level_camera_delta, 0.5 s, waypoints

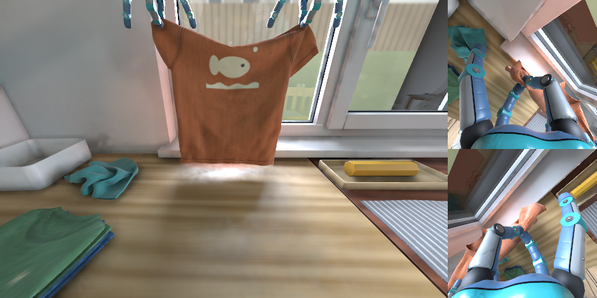R 184 -108 458, 0 92 38, 0 38 -92, 0, tips 0 -7 120, 75 0 122, 0 4 119, -76 0 122. L -147 -107 461, -1 92 38, 0 -38 92, 0, tips 0 9 121, 75 0 122, 0 -4 118, -75 0 122. Base. Head 0 25. Camera 283, 0 42 91, 100 0 0

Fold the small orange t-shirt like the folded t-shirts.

R500551466496500500500t500523481i501500500m500470470r499500500 L500551468497500500500t500475479i500500500m500530470r500500500
